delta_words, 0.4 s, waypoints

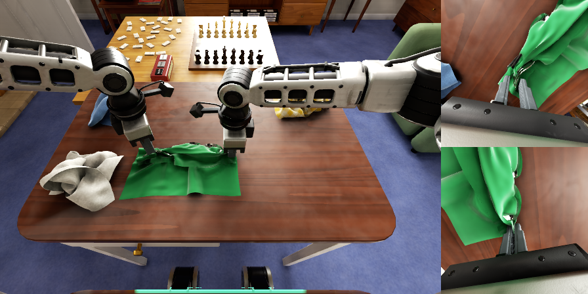R 30 445 304, 0 100 0, 0 0 100, 3. L -182 411 300, 1 100 0, 41 0 -91, 20. Base. Head 0 54. Camera 1260, 0 81 58, 100 0 0

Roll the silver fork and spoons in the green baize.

R down 1 away 1 tipaway 0 close 3 L left 2 down 12 near 5 ccw 3 B500500500 E501501
